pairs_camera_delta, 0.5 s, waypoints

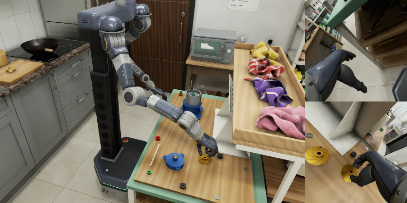R 261 257 1103, -2 85 53, 100 4 -3, 27, tips 15 26 124, 24 68 126, 6 68 125, -10 40 66, -22 39 59. L 46 1 1856, -2 85 53, -100 -2 0, 96, tips 15 12 123, 21 -106 124, 4 -106 125, -13 -107 122, -28 -104 102. Base. Camera 1655, 2 -85 -53

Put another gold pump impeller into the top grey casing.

R: position x=+0 y=+18 z=+12 rotation rx=-0.2 ry=-0.1 rz=-0.2 grip=+1 index index_x=+0 index_y=+0 index_z=+0 middle middle_x=+0 middle_y=+0 middle_z=+0 ring ring_x=+0 ring_y=+0 ring_z=+0 little little_x=+0 little_y=+0 little_z=+0 | L: position x=+0 y=+0 z=+0 rotation rx=+0.0 ry=+0.3 rz=+0.2 | base forward=+0 left=-1 turn_left=+0.0
